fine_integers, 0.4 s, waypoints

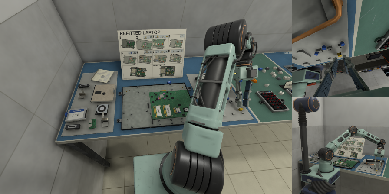R 296 -407 895, -71 0 -71, 2 -100 -2, 23. Base. Head -6 52. Camera -5 127 1398, 61 -6 -79, -10 -99 0
29639,-40660,89513,-28958,-397,11953,2294,0,0,0,-1037,9078

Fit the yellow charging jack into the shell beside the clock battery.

29715,-40588,87686,-28994,-103,12105,2298,-4,-14,0,-1033,9074
